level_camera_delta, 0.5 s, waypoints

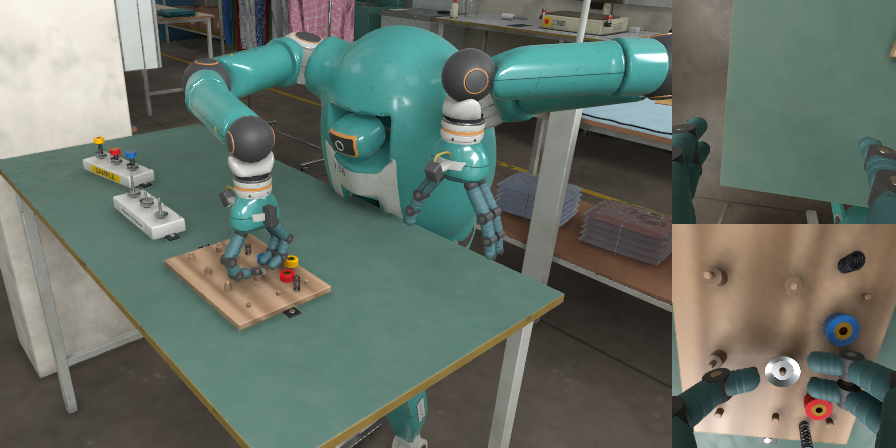R -124 506 863, 1 100 0, 64 -1 77, 36, tips 0 -27 129, 12 26 131, -12 26 131. L 182 392 801, 0 100 0, -74 0 67, 126, tips 0 75 145, 12 -74 147, -12 -74 147. Camera 531, 1 43 90, 100 -2 0

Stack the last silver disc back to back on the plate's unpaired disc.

R500502500500500500489t500506500i500495500m500495500 L500500500
